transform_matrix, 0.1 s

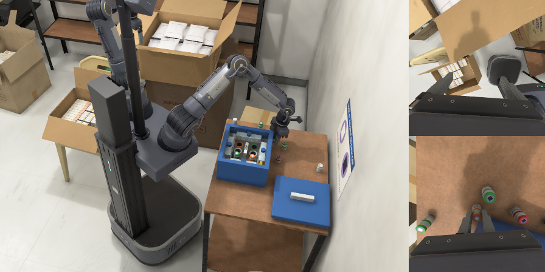R 459 -439 39, -12 7 -99, -51 -86 1, 22. L 311 455 292, 0 0 -100, 0 -100 0, 110. Base. Camera -754 -1111 1436, 51 48 -72, 71 -71 2
right matrix: 0.853 -0.506 -0.123 0.459 -0.502 -0.862 0.065 -0.439 -0.139 0.006 -0.990 0.039; gripper: 0.022
left matrix: 1.000 0.000 -0.001 0.311 0.000 -1.000 -0.001 0.455 -0.001 0.001 -1.000 0.292; gripper: 0.110
base: 0.000 0.000 0.000

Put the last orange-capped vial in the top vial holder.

right matrix: 0.853 -0.506 -0.123 0.459 -0.502 -0.862 0.065 -0.439 -0.139 0.006 -0.990 0.051; gripper: 0.015
left matrix: 1.000 0.000 -0.001 0.311 0.000 -1.000 0.000 0.455 -0.001 0.000 -1.000 0.292
